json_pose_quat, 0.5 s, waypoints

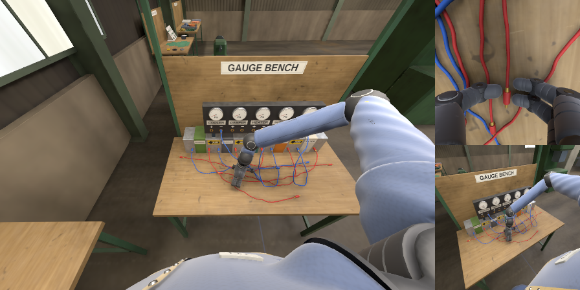R 608 -205 4, 5 11 -99, -94 35 0, 17, tips 0 -21 158, 15 18 160, -15 19 160. Base. Camera 136 -18 882, 67 -9 -74, -14 -99 0
{"arm": {"position": [0.608, -0.205, 0.004], "rotation": [0.052, -0.568, 0.821, 0.034], "gripper": 0.017, "thumb": [0.000, -0.021, 0.158], "index": [0.015, 0.018, 0.160], "middle": [-0.015, 0.019, 0.160]}, "base": [0.000, 0.000, 0.000]}

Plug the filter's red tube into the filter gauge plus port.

{"arm": {"rotation": [0.053, -0.568, 0.821, 0.034], "gripper": 0.010, "thumb": [0.000, -0.019, 0.159], "index": [0.015, 0.012, 0.160], "middle": [-0.015, 0.017, 0.160]}}
